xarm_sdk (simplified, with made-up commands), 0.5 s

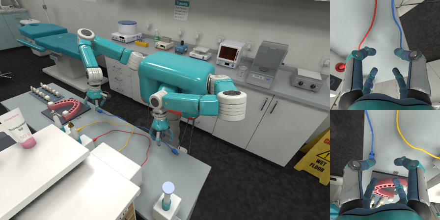R 351 -361 92, 5 -20 -98, 85 -51 15, 57, tips 0 -35 123, 35 0 123, 0 35 123, -35 0 123. L 371 118 89, 11 16 -98, -96 -22 -15, 57, tips 0 35 123, 35 0 124, 0 -35 123, -35 0 123. Base. Camera 860 376 695, -71 -36 -61, -49 87 5
right.set_servo_cartesian([350.6, -360.7, 91.8, 171.3, 8.3, 57.8])
right.set_gripper_position(381)
right.move_thumb(0.0, -35.2, 123.1)
right.move_index(34.9, 0.0, 122.9)
right.move_middle(0.0, 34.8, 122.8)
right.move_ring(-35.1, 0.0, 123.0)
left.set_servo_cartesian([371.3, 118.2, 89.5, -171.5, 7.3, -76.2])
left.set_gripper_position(382)
left.move_thumb(0.0, 35.2, 123.3)
left.move_index(34.7, 0.0, 123.6)
left.move_middle(0.0, -34.9, 123.2)
left.move_ring(-35.2, 0.0, 123.1)
base.move(0.0, 0.0, 0.0)

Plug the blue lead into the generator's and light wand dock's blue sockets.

right.set_servo_cartesian([310.6, -373.3, 54.4, 171.4, 8.6, 42.5])
right.move_thumb(0.0, -35.2, 122.7)
right.move_index(34.8, 0.0, 123.0)
right.move_middle(0.0, 34.5, 122.8)
right.move_ring(-35.0, 0.0, 122.8)
left.set_servo_cartesian([336.9, 162.4, 53.3, -171.8, 7.8, -65.6])
left.move_thumb(0.0, 35.8, 123.5)
left.move_index(35.0, 0.0, 123.7)
left.move_middle(0.0, -35.5, 123.3)
left.move_ring(-35.7, 0.0, 123.1)
base.move(0.1, 0.0, 0.0)
